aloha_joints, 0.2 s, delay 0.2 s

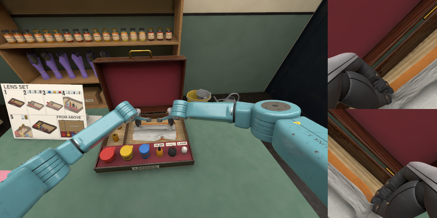R joints 79 19 -100 75 -138 56 -104, 596 -88 62, 0 1 -100, 100 0 0, 0, tips 14 41 122, 22 50 125, 8 52 127. L joints 56 15 -59 73 21 -69 50, 605 94 61, 0 0 -100, -100 0 0, 0, tips 13 -43 123, 22 -51 126, 4 -55 123. Torso joints 372. Base. Head -5 42. Camera 131 -7 595, 74 -6 -67, -9 -100 0
[0.972, 0.261, -1.035, 1.270, 0.367, -1.196, 0.878, 0.00, 0.013, -0.043, 0.123, 0.022, -0.051, 0.126, 0.004, -0.055, 0.123, 1.385, 0.337, -1.751, 1.307, -2.409, 0.986, -1.820, 0.00, 0.014, 0.041, 0.122, 0.022, 0.050, 0.125, 0.008, 0.052, 0.127, 0.372, 0.000, 0.000, 0.000, -0.086, 0.734]

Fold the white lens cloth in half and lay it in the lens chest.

[0.973, 0.257, -1.035, 1.259, 0.365, -1.188, 0.876, 0.00, 0.018, -0.069, 0.110, 0.018, -0.029, 0.115, 0.005, -0.051, 0.121, 1.382, 0.334, -1.751, 1.298, -2.410, 0.980, -1.822, 0.00, 0.018, 0.065, 0.111, 0.019, 0.031, 0.116, 0.005, 0.039, 0.120, 0.372, 0.000, 0.000, 0.000, -0.084, 0.733]
